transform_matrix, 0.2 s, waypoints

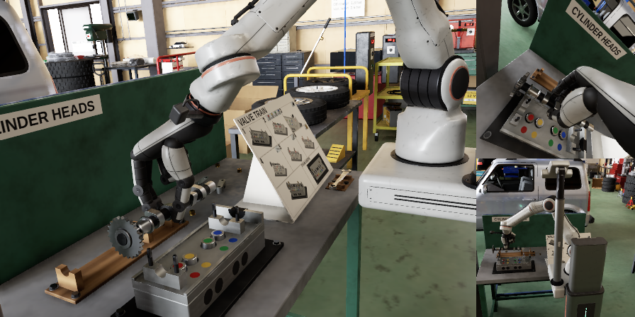R 449 513 170, 0 1 -100, 100 -1 0, 19, tips 21 46 176, 34 83 178, 8 88 178, -15 61 79, -32 59 72. Base. Camera -13 1051 476, 47 -83 -29, -88 -48 -6
matrix: 0.008 1.000 0.003 0.449 1.000 -0.008 0.010 0.513 0.010 0.002 -1.000 0.170; gripper: 0.019; thumb: 0.021 0.046 0.176; index: 0.034 0.083 0.178; middle: 0.008 0.088 0.178; ring: -0.015 0.061 0.079; little: -0.032 0.059 0.072
base: 0.000 0.000 0.000

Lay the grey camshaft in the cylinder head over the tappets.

matrix: 0.009 1.000 -0.012 0.421 1.000 -0.009 -0.002 0.508 -0.002 -0.012 -1.000 0.156; gripper: 0.004; thumb: 0.025 0.082 0.161; index: 0.030 0.066 0.171; middle: 0.008 0.069 0.169; ring: -0.015 0.062 0.079; little: -0.031 0.060 0.073
